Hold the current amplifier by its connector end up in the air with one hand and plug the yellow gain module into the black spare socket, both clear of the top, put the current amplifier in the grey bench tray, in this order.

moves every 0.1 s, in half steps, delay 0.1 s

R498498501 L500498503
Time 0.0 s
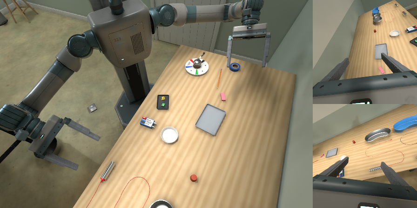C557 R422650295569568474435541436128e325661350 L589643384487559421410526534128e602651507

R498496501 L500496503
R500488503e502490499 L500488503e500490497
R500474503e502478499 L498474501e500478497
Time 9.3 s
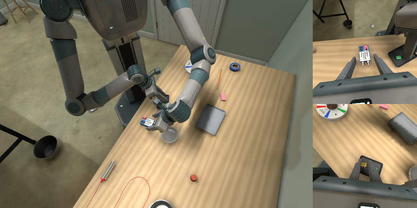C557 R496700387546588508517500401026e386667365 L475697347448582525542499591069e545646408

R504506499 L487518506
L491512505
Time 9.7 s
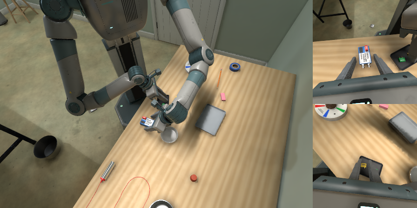C557 R497701387546588508517500401026e387667365 L473701348448582524542499591069e544647408

hold
hold
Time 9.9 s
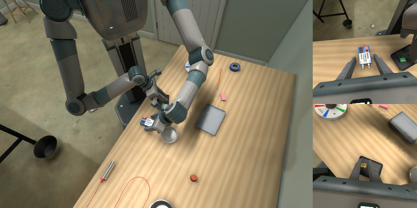C557 R497701387546588508517500401026e387667365 L473701348448582524542499591069e544647409

R501498502498500501474 L500498503500500500460
L500498503500500500460
L500498503500500500460
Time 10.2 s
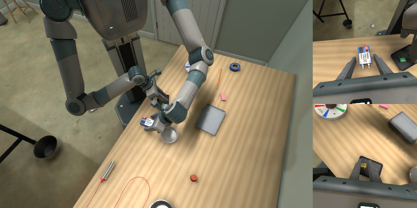C557 R497701387546588508517500401021e387667365 L473701348448582524542499591057e544647409

L500498503499500498490
L500498503499500498490
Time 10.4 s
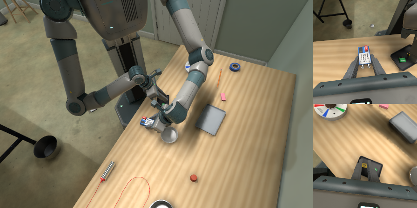C557 R497701387546588508517500401019e387667365 L473701348448582525542499591044e544647409

L500498503500500500490
hold
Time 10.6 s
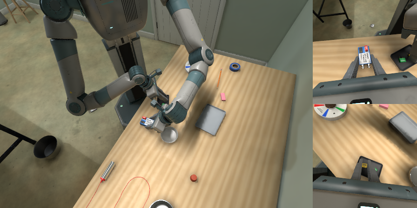C557 R497701387546589508517500401019e387667365 L472701348448582524542499591044e544647409

R498500501
hold
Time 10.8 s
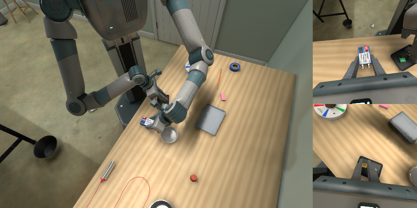C557 R497701387546588508517500401019e387667365 L473701348448582524542499591044e544648409

hold
hold
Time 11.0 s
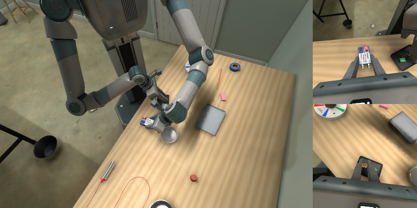C557 R497701387546588508517500401019e387667365 L473701348448582524542499591044e544648409

hold
R500490503 L501490502
R500480500 L503478500497500500500e500498497
R503458495502496496500 L506458498494502502500
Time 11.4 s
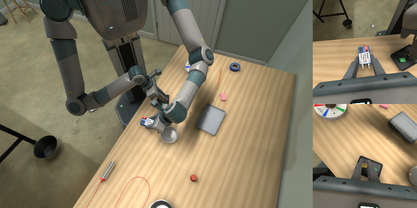C557 R497701387546589508517500401019e387667365 L473701348448582524542499591044e544647409

R504438486502492493500 L513440494489504506500
R507420474505484488500 L525422490480506511500
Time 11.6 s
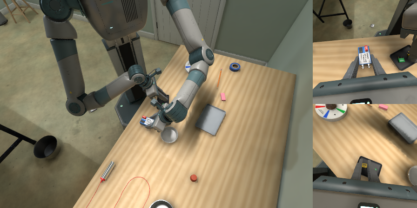C557 R497699387546588508517500401019e388667364 L473699348448582524542500591044e544647409

R511408463507478484500 L536414484473508514500
R515408452509472480500 L543418480466510518500
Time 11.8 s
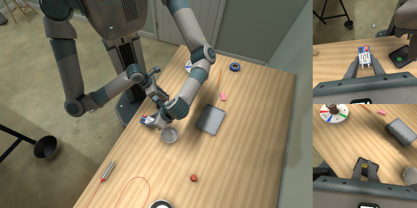C557 R497693385548587510520500402019e388664361 L474694347447582521543505590044e547646409

R516412443511468476500e473448445 L551428477461512522500
R516420440511464473500 L555444476457514523500
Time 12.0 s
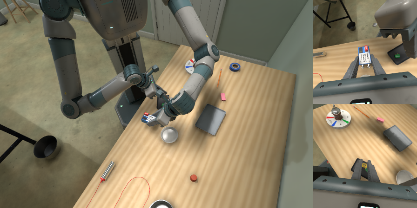C557 R498686381552584516527501404019e386660356 L478687345443581515545515588044e552645411

R516426438513464471500 L557454474457514523500
R515430436510464471500 L557460474455514524500
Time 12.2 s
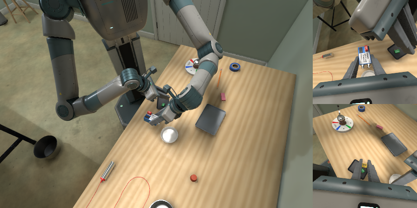C557 R500680377555580524537502407019e384656352 L482682343439579508547528584044e556644415

R515432436511464473500 L557462474457512523500
R514432435510464471500 L555464476455512524500
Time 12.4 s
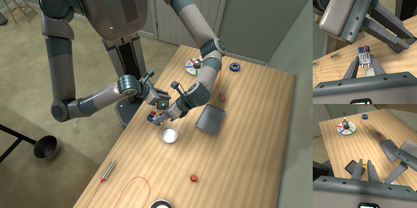C557 R501674371558575532546502411019e382652348 L486679341434575501548541578044e560645418

R514432435513464471500 L555462476455512524500
R514432435512466470500 L556464477455514524500
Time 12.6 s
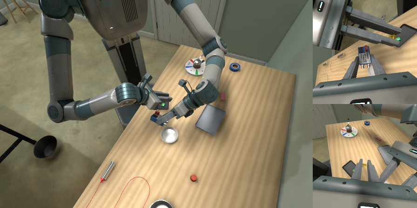C557 R502669366560569540555501416019e381649345 L491676339429571494547553571044e563646422

R513432437513466471500 L556462477457512523500
R513440440511466473500 L553464477458512521500
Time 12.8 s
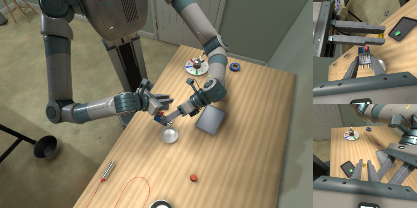C557 R503664361561563548563499422019e383647343 L495673337424565489546564562044e565647426

R511450441509470477500 L549466481461510519500
R509468448508476481500 L540472485469508515500
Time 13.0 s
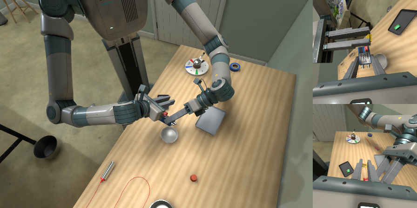C557 R504659356560557556570497428019e386645342 L500671335420558484544574552044e566647428

R507484455506482485500 L528478490476506512500
R503500466502488490500 L516486494
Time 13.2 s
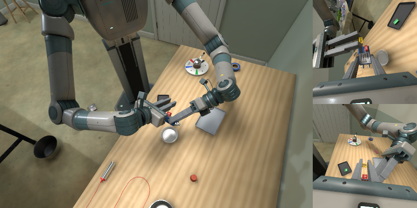C557 R505656351559552562575494434019e389643340 L504668333417553481541580543044e566648430

R500510474 L506492498493502504500
R496512483
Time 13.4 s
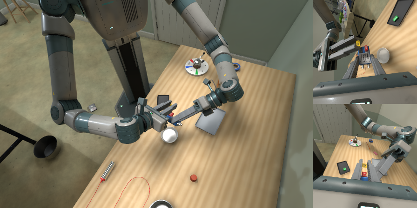C557 R506656348558549565577493437019e392643340 L505667332416549480539583539044e566648430

R494510489
hold
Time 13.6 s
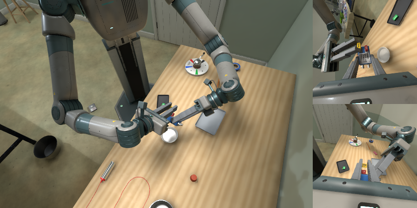C557 R506657346558548566578492438019e393642340 L506667332415549479539584538044e566648430

hold
hold
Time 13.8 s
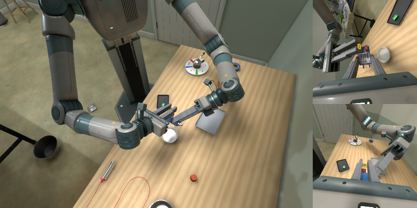C557 R505657345558548566578492438019e392643340 L506667332415549479539584538044e566649430

hold
R498498501
hold
L500496503
hold
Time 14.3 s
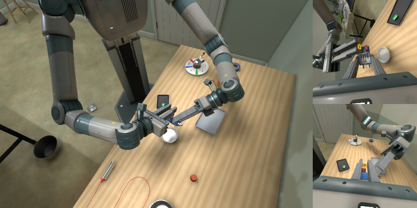C557 R505658345558549566578492438019e392642340 L506667332415549479539584538044e566649430

hold
R497500500
R495502497497500500500
R492504494
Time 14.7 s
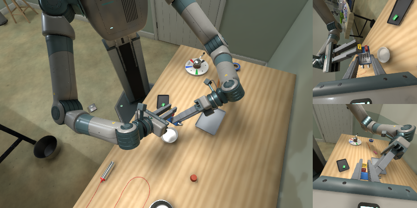C557 R505658345558549566578492438019e392642340 L506667332415549479539584538044e566648430

R491506492 L498498501
R491506492
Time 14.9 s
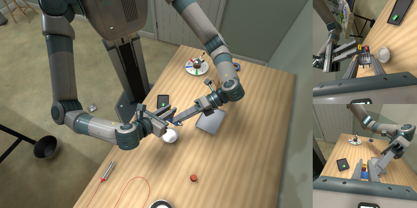C557 R505658344558549565578491438019e392642340 L506667332415549479539584538044e566648430

R494506492
R494506492
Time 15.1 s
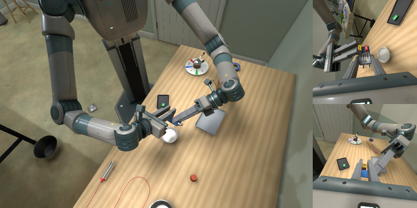C557 R504659343558549565578491438019e391642339 L506667332415549479539584538044e566648430

R494506492
R493504495
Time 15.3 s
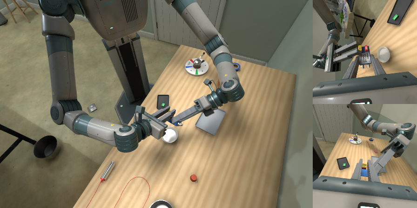C557 R504659343558549565578491438019e391642340 L506667332415549479539584538044e566649430

hold
hold
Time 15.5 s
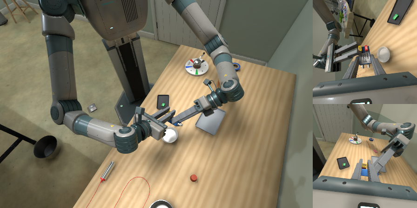C557 R503660342558549566578491438019e391642340 L505667332416549479539584538044e566649430

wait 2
R495502497498498501500
R493506495497498503500
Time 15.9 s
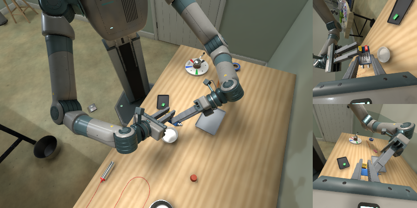C557 R503660342558549566578491438019e391642340 L505667332416549479539584538044e566649430

R491508492496498501500
R490508490496498501500
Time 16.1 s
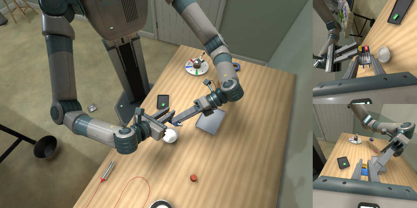C557 R503660342557549566578491439019e392642339 L505667332416549478539584538044e566649430

R488510489
R491508489
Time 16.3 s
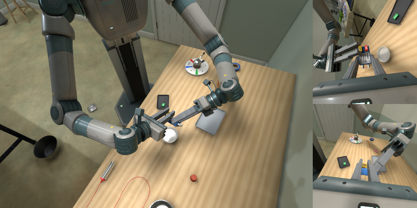C557 R503660342557549566579490439019e391642339 L505667332416549478539584538044e566649430

hold
hold
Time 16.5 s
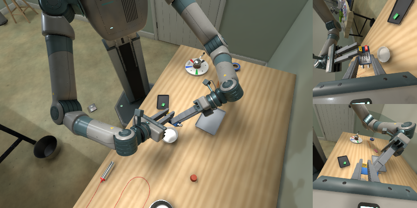C557 R502661341557549567579490440019e392642339 L505668331416550478540584538044e566649430

R495502497
R498498501500504503500
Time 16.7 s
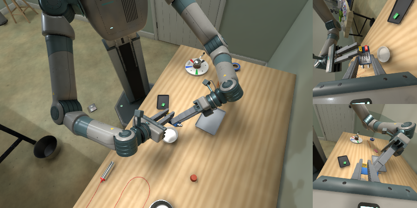C557 R502661341557549567579490440019e392642339 L505668331416550478540584538044e566649430

R502494506
R505492509501504502500
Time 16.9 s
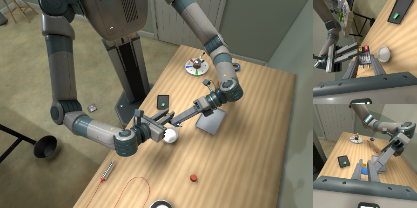C557 R502661341557549566579490440019e392642339 L505668332416550478539584538044e566649430

R504492507501504502500
hold
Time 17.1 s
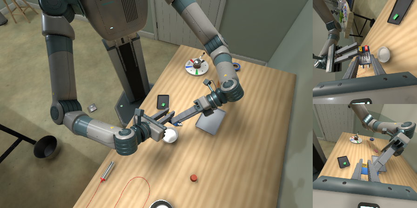C557 R503660342557549566578491439019e391642339 L506667332415549479539584538044e566648430

hold
hold
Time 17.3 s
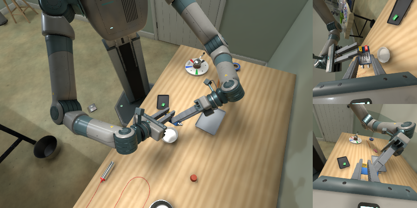C557 R503660342558549565578491438019e391642339 L506667332415549480539584538044e566648430

hold
hold
R500498503500500500510
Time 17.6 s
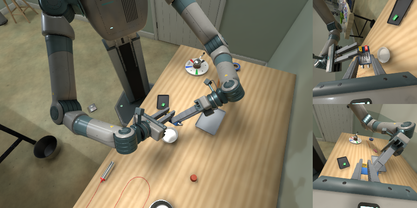C557 R503660342558549565578491438019e391642339 L506667332415549480539584538044e566648430

R500498503500500500507
hold
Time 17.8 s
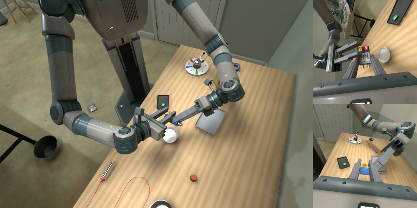C557 R503660342558549565578491438029e391642339 L506667332415549479539584538044e566648430

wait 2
R497496503
R496494501500500500504
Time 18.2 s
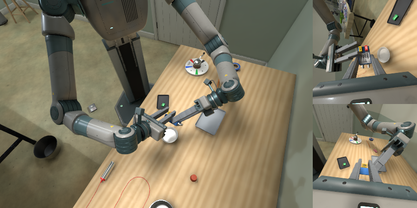C557 R503660342558549565578492438026e391642340 L506667332415549479539584538044e566648430

R491482502
R486470499500500500515 L501498502501498502500
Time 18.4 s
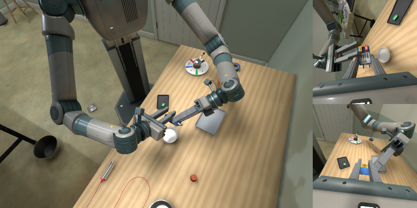C557 R503660342558549565578492438030e391642339 L506667332415549479539584538044e566648430

R474450487 L507500505504494502500
R463432471500500500515 L512502508510488502500e501510514
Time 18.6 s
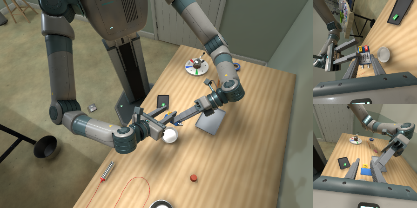C557 R502658342558549566578492438045e390642339 L506667332415549479539584538044e566648430

R449422454 L524504511517476504500
R439416441 L533506512522468505500
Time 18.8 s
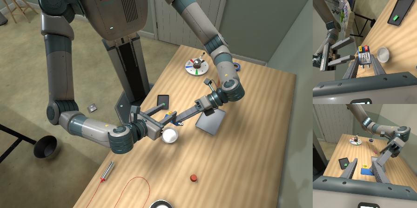C557 R500653340558549565578492438060e389639338 L507667332415549478538583540044e567649431

R440420436 L540508514526464507500
R446430443 L544510516526460507500
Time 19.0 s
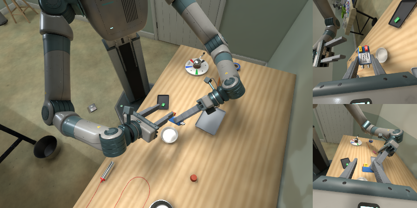C557 R495647336558549565578492438060e386636335 L509668333417549474533581548044e568650435

R461450459 L545510517529460507500
R475468476 L545512517529458507500
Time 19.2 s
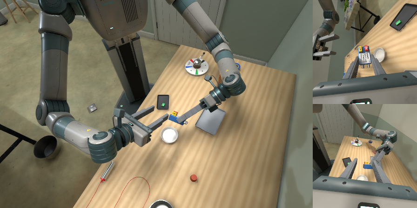C557 R491641331558549566578492438060e384632333 L512669334419550469526578557044e570651439

L545510517529458507500
L545512517529458507500
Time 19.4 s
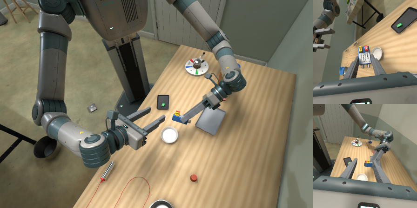C557 R488638328558549566578492438060e383630332 L516670335422551464518573566044e572651443

L546512519529460507500
L546512519529460507500
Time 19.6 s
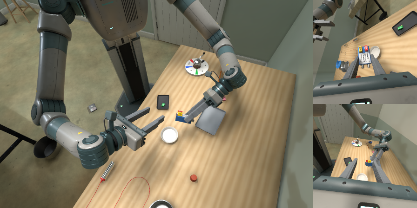C557 R488637327558549566578492438060e383629332 L520671336426553459508568573044e574651448

R498498501 L546512519528458508500
L546512519529458507500
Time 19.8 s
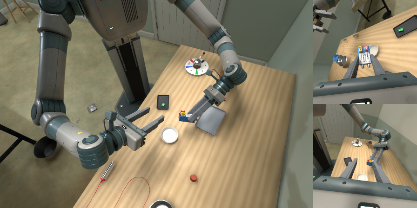C557 R488637327558549566578492438060e383629332 L524672338429555456498561579044e576651451

L545512517529458507500
L546512519529458507500
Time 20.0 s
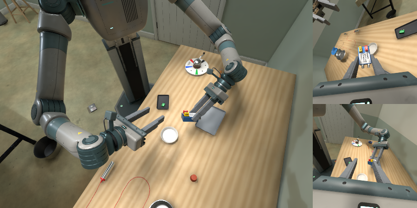C557 R488637327558549566578492438060e383629332 L527673339433557452488555583044e577651455

L546512519529458507500
L548512520529458507500e510494525
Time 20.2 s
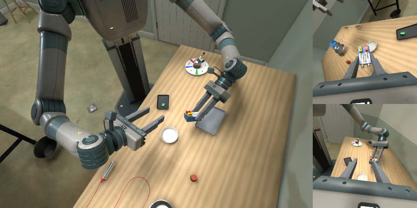C557 R488637327558549566578492438060e383629332 L531675340438560450477547585044e579650458

L548514520529460507500
L546514522529460507500
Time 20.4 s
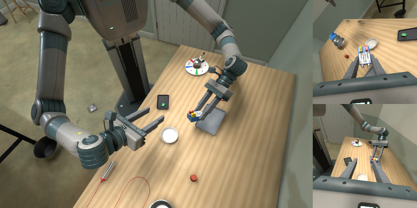C557 R488637327558549566578492438060e383629332 L535676342443563448466540585044e580649461

L548514520529458507500
L546512522529458507500
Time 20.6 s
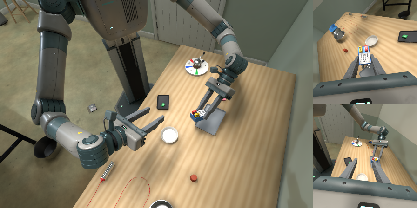C557 R488637327558549566578492438060e383629332 L539677343447566447456532584044e581649463

L546512522529458507500
L546514522528458506500
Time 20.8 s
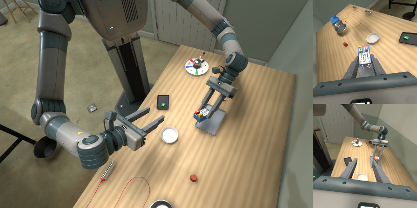C557 R488637327558549566578492438060e383629332 L543678345452570447446524580044e582648464

L546520522528460506500
L543528521528462506500
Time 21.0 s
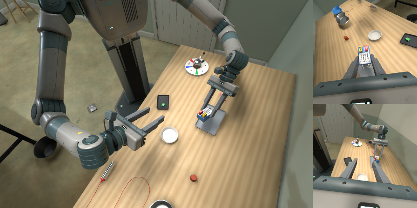C557 R488637327558549566578492438060e383629332 L546679347457573447436517575044e583647465

L541544521525466505500
L536558519522470505500
